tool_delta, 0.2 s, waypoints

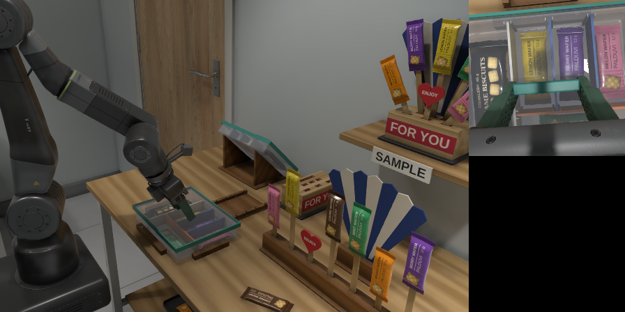R -129 567 927, 35 90 25, 60 -1 -80, 67. Base. Camera 628, 0 41 91, 100 -1 0

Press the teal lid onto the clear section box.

R495500509500500500490 B500500500
